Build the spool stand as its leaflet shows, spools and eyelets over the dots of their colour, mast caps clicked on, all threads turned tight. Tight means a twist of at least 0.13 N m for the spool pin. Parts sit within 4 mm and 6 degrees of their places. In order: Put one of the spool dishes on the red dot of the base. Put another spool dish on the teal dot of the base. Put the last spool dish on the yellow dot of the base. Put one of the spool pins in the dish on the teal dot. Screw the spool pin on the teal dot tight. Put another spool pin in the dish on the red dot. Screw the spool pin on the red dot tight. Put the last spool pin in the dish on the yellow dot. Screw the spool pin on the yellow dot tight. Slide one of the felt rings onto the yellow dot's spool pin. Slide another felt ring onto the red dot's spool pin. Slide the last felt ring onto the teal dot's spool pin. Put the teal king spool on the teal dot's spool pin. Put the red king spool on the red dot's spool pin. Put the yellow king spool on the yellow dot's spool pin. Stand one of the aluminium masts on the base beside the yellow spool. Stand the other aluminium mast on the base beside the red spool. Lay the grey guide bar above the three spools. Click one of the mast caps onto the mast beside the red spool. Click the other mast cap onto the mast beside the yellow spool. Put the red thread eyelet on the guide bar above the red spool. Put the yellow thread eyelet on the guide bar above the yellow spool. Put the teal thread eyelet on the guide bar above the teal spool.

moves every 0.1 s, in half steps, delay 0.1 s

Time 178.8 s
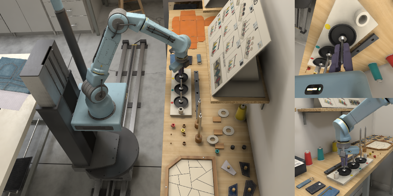C549 R520774529500600500580500560007e447686537

R501502496503612499500
R501502496503612499500
R498502496502612501500e504524548
R498502496502612501500
R498502496502612501500
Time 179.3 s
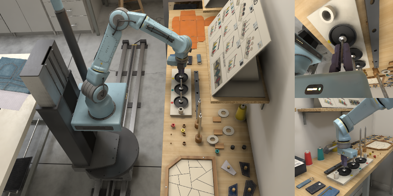C549 R520774528500600500591500460007e447691549

R495502497502612501500
R495504497502612501500
R494504498501612503500
R494504498501614503500
R494504501502606501500
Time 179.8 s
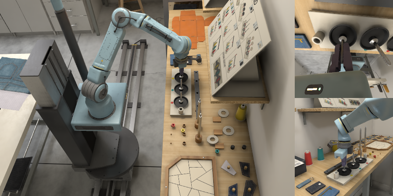C549 R519774527500600500509500400007e448700563

R494504501502582501500e512548539
R497504501502554501500
R497504501502528501500
hold
hold
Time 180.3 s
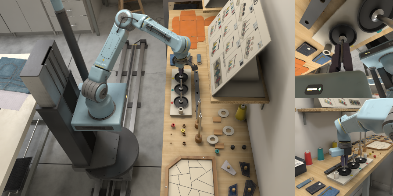C549 R518774528500600500447500415007e450710572

R498504499502500501510
hold
hold
hold
R498500499501496498513
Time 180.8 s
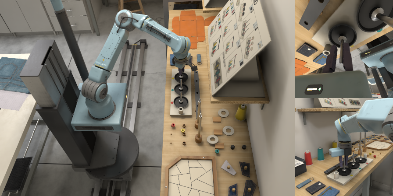C549 R518774527500600500446500416017e450711572

R497496493499486497500
R496494488497470491500
R502496487493446481500
R506498492493424471500
R511500495495414465500
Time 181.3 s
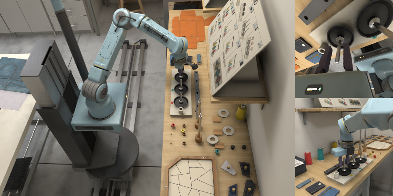C549 R518773525508600499467501406030e447706571

R511502498500414464500
R509506501505420467500
R507508500507430471500
R506520502507448478500
R503538502505470489500
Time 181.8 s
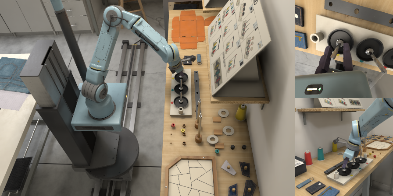C549 R520775525534593516541501409030e440689553

R498540506502488497500
R496528507500496500470
R497514505500500500500
hold
hold
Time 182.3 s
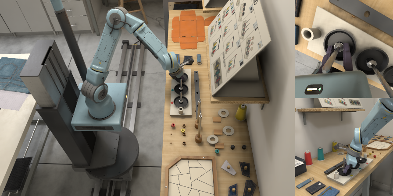C549 R520782526536591523554500416022e444689549

hold
R499504502502510501500
R497504501502524501500
R497504501501536503500e488514543
R496504499501544503500
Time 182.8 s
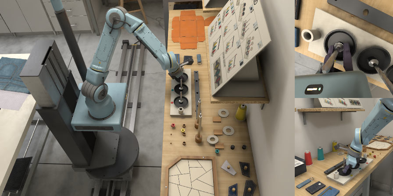C549 R520782526538590521547501412021e443689550

R494504501499548502500
R494504501500550500500
R496504502502548501500
R496502502501542503500
R498502503499528502500
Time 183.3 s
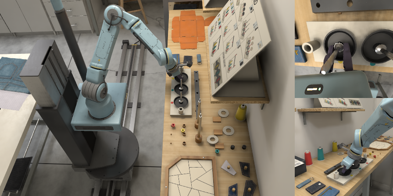C549 R519782525543590504507501400021e438696564

R498502503500514500500
hold
R499502502502502501500
R499502502502502501510
R499502502502502501508
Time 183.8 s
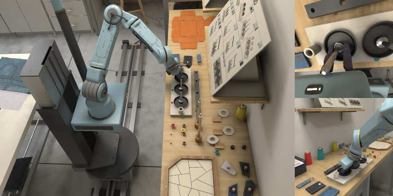C549 R519782526543590498494500400021e437699569

hold
hold
hold
R500494500
R499482497
R501456496
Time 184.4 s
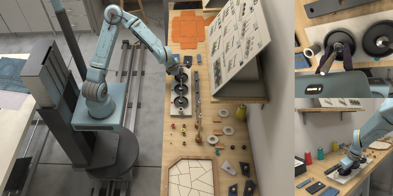C549 R519782525542591498493501400029e437699569

R501428496
R499414497
R498412499499500502537
R498434499498486506500
R496462495499462512500
